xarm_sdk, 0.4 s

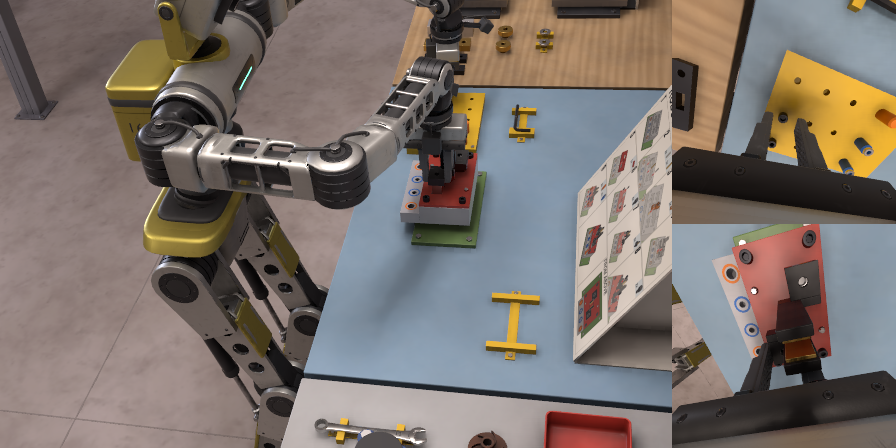R 444 4 991, 0 0 -100, 100 0 0, 29. L 415 392 931, -1 0 -100, 14 -99 0, 28. Base. Camera 670 -1291 2017, -24 72 -65, 97 22 -12
right.set_servo_cartesian([443.8, 4.3, 991.4, 180.0, -0.1, 90.3])
right.set_gripper_position(226)
left.set_servo_cartesian([414.7, 392.3, 931.5, -179.9, 0.3, 8.3])
left.set_gripper_position(218)
base.move(0.0, 0.0, 0.0)

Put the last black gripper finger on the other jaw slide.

right.set_servo_cartesian([443.9, 4.4, 985.4, 180.0, -0.1, 90.3])
right.set_gripper_position(149)
left.set_servo_cartesian([414.8, 392.2, 931.7, -179.9, 0.3, 8.3])
